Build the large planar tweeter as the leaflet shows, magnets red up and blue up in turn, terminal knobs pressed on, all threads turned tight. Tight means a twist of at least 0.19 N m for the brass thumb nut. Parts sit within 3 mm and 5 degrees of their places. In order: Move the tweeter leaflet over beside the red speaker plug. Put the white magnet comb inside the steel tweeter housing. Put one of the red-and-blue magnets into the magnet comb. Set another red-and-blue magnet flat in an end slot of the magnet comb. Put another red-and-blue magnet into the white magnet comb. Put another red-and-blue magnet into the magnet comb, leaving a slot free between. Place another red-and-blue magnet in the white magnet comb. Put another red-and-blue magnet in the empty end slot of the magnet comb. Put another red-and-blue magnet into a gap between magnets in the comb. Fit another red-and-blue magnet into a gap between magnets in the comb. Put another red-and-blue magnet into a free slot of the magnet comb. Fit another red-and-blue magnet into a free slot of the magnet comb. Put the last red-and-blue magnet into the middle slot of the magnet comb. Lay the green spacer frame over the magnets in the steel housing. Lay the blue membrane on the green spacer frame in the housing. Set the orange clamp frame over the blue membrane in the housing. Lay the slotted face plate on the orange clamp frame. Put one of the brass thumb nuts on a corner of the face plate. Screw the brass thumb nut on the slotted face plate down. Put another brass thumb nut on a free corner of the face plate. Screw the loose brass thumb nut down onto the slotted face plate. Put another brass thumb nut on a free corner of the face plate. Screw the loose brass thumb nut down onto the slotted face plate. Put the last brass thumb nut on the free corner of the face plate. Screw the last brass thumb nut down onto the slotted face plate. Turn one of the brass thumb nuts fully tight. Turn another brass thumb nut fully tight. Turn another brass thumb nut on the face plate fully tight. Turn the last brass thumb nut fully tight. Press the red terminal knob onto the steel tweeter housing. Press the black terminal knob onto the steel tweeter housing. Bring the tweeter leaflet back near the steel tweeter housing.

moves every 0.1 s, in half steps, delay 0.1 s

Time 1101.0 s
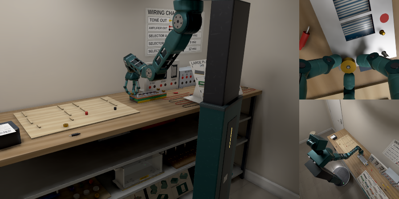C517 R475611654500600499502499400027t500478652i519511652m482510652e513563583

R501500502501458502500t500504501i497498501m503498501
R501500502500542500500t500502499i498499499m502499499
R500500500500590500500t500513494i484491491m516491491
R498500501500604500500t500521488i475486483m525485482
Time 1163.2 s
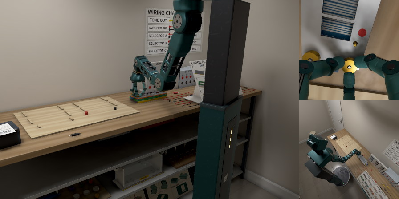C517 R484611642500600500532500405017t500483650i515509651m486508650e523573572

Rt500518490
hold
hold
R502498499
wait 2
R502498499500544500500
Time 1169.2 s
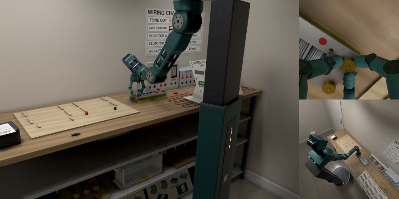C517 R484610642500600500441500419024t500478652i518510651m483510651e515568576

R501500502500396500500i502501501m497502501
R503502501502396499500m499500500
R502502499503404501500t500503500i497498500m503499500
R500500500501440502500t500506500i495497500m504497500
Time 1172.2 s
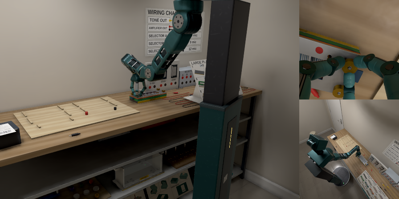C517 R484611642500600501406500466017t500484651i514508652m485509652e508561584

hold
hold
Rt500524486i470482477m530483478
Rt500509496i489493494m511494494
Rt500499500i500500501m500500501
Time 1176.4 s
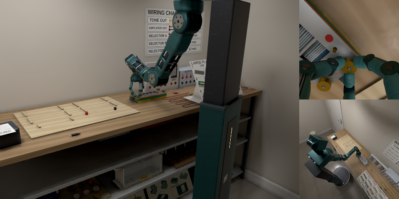C517 R485611642499600500438499422016t500484651i514508651m485509652e514567577

R497498499502570499500i466481471m536479469
R497498499500564500500t500529481i464480469m538478466
R498498501497540499500i464480469
Ri464480469m538479467
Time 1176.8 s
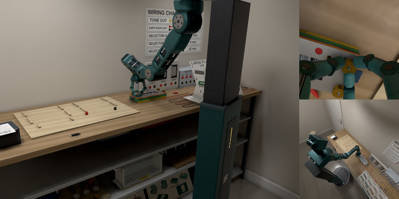C517 R484611642500600501406500465016t500484651i514508651m485509652e508561584

R498498501500502500500
hold
Rt500522487i471485479m531483477
Rt500508496i489494494m512493494
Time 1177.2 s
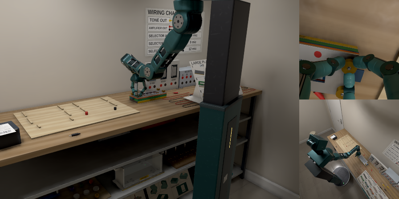C517 R484611642500600500405500467017t500484651i514508652m484509652e508561584

Rt500499500i501500500m500500501
Rt500499500m499500500
Rt500499500i501501500m499501500
Rt500499499i501500499m499501499
Rt500498499i502501499m498501499
Rt500498499
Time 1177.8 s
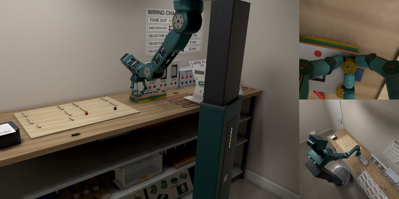C517 R484611642500600500405500468023t500480651i517510652m482510652e508560584

hold
Ri501501500m499501500
R500500500500494500500t500499501i502501501
R500498500500462500500
R499498498500426500500t500498502
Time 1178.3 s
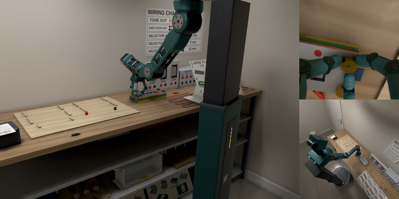C517 R484611642500600500407500462027t500478651i519511652m480511652e509562583

R501500497500410500500t500499501
R502500499500408500500m499500500
R503500501500408500500
R501502502500414500500t500503500i498499500m502499500
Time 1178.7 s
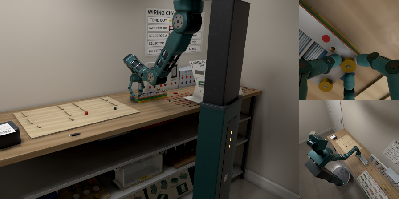C517 R484610642500600500450500413029t500477653i520511652m480512652e516569576

R501502502503448501500t500505500i496498500m503498500
R502500499503482501500t500505500
Rt500505500i496498500m504498500
Rt500501500i496498500m504498500
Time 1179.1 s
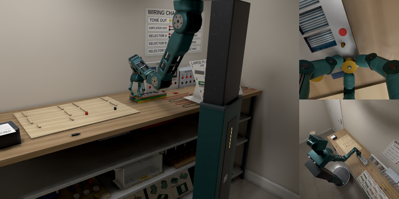C517 R484610642500600501481501402022t500481653i517510652m482510652e519571573

Rt500502499i499499500m501500500
Rt500514493i484491491m515491491
R500502500t500526485i471483478m529483479
Rt500533478i463479467m537479468
hold
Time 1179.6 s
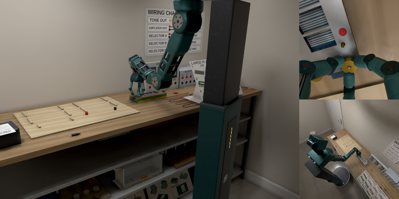C517 R484611642500600501481501402017t500484652i515509652m485509651e519571573

Rt500530480m535480470
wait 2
R501498497498530501500
R501498497498558501500
R501498497500570500500
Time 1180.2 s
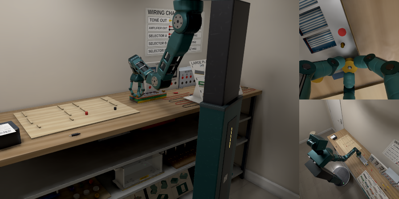C517 R484611642499600500467500406016t500484651i515509652m486508651e516569575

R501498497500570500500
R501498497500570500500
R498498497500572500500
R496498498500572500500
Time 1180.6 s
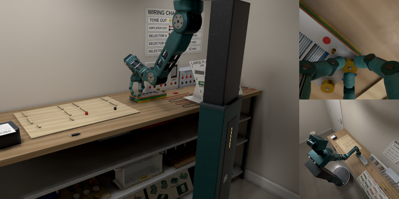C517 R485611642499600500425500434016t500485651i513508651m484509651e511565580

R496498501500566500500t500529482i466480470
R495498503499544498500
hold
hold
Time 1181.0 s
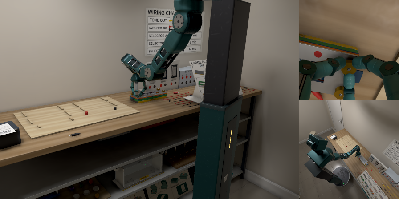C517 R485611641500600500406500466016t500485651i512507651m483510651e508561584

hold
R498500501500500500500
hold
R498500501
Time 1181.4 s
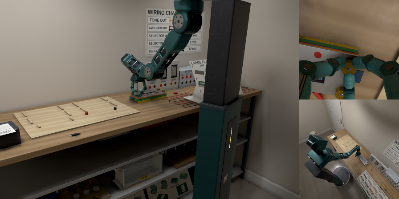C517 R485611641500600500406500465016t500485651i512507651m483510651e509561584

hold
Rt500518490i478488485m525485484
Rt500503499i496498498m505497498
Rt500499500i501500500m500500501
Rt500499500i501501500m499500500
Rt500498499i501500499m499500499
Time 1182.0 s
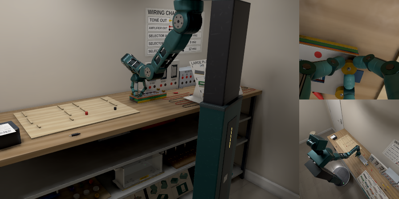C517 R485611642500600500406500466021t500483652i515508651m481511653e508561584

Rt500498499i501501499m499501499
Rt500498500m498501500
Ri501501500
Rm501500500
hold
Rt500499500i502501500
Rt500497500i503502501
Rt500497501m499500501
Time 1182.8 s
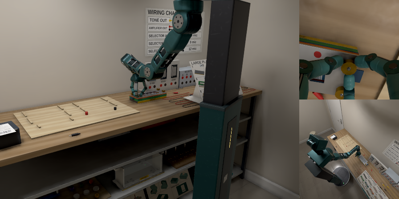C517 R485611642500600500406500466025t500480651i517510651m481511652e508561584

R499492503500498500500t500497501i503502501m498501501
R492472510504490502500t500498501
R488462515504472502500
R487470516500444500500t500499500
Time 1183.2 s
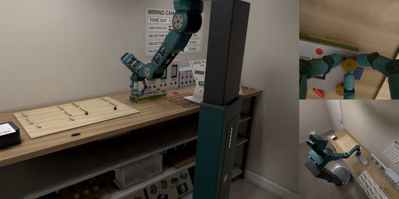C517 R483607643499600501408500461030t500477652i520512652m479512653e508560584

R487484516499422498500
R485494520499414498500
R483498521500412500500
R484498523500412500500
